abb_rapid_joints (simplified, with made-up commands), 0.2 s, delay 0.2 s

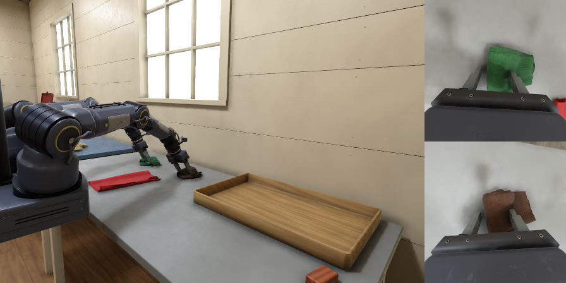R joints -25 95 -8 26 -33 49 32, 721 67 825, 45 -8 -89, 14 -98 15, 63. L joints 26 76 2 27 0 57 -37, 704 416 826, 32 -21 -92, -16 -97 16, 63. Torso joints 569. Base. Camera -101 -921 1208, 71 68 -17, 70 -72 3
T_ROB_R: MoveAbsJ [-24.7,94.8,-8.5,25.8,-32.9,48.6,31.5], v10, fine, tool0;
T_ROB_R: g_MoveTo 63.5;
T_ROB_L: MoveAbsJ [26.1,76.3,2.1,26.9,-0.1,56.7,-37.1], v10, fine, tool0;
T_ROB_L: g_MoveTo 63.1;
Set_torso [569.1];
Set_base [0.0,0.0,0.0];

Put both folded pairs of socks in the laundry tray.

T_ROB_R: MoveAbsJ [-23.4,94.6,-8.1,25.7,-32.6,48.8,29.8], v50, fine, tool0;
T_ROB_R: g_MoveTo 23.4;
T_ROB_L: MoveAbsJ [24.7,76.8,1.1,26.9,-0.8,57.7,-35.5], v50, fine, tool0;
T_ROB_L: g_MoveTo 23.0;
